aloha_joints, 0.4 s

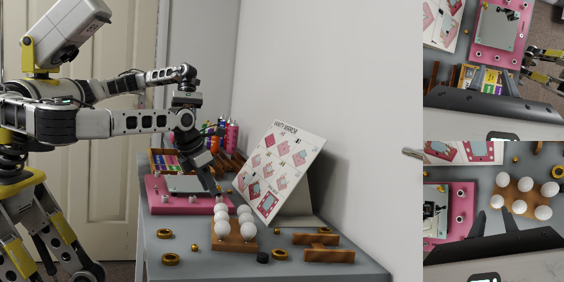R joints 90 33 -89 82 -97 63 14, 597 -103 108, 39 29 -88, 59 -80 0, 35. L joints 122 75 -107 102 -60 81 -41, 428 305 210, 18 -44 -88, -93 -37 0, 36. Torso joints 310. Base. Camera 762 -1142 430, -16 97 -18, 98 18 8
[2.138, 1.317, -1.873, 1.784, -1.054, 1.406, -0.713, 0.33, 1.570, 0.572, -1.546, 1.423, -1.689, 1.103, 0.240, 0.32, 0.310, 0.000, 0.000, 0.000]

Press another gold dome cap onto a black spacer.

[2.140, 1.315, -1.872, 1.782, -1.053, 1.410, -0.711, 0.33, 1.540, 0.771, -1.525, 1.417, -1.599, 1.091, 0.010, 0.32, 0.308, 0.000, 0.000, 0.000]
